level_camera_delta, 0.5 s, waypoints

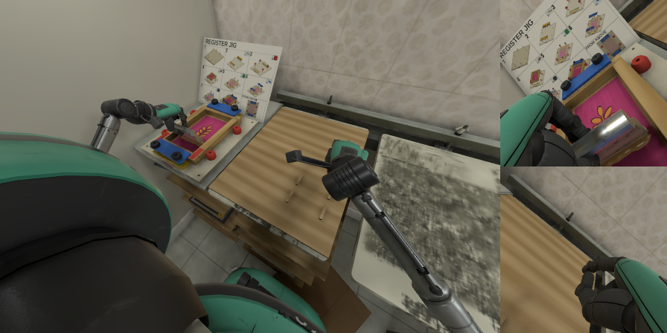R 216 381 308, 16 94 29, 46 -34 82, 0, tips 33 78 95, 29 110 122, 5 40 64, -10 38 58, -22 38 55. L -275 384 517, 7 97 24, -50 24 -83, 5, tips 16 -28 123, 23 -48 125, 5 -48 123, -10 -43 56, -22 -42 51. Base. Head 33 44. Camera 1278, -4 77 64, 100 6 0

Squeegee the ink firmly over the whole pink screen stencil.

R499500501500500500500t500500500i500500500m500500500r500499500l500500500 L482511473496500502495t503469488i494520490m499514492r500500500l500500500 B500500500
